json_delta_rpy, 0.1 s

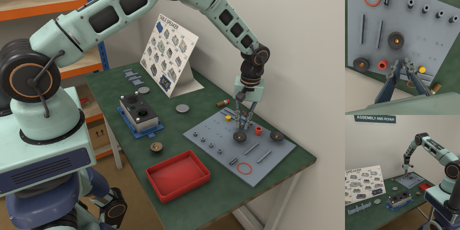R 634 -6 40, 1 -1 -100, -74 68 -1, 15. Base. Camera 119 -537 635, 31 72 -62, 91 -42 -3

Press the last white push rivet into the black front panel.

{"arm": {"position": {"x": 0.1, "y": -0.6, "z": -3.7}}}
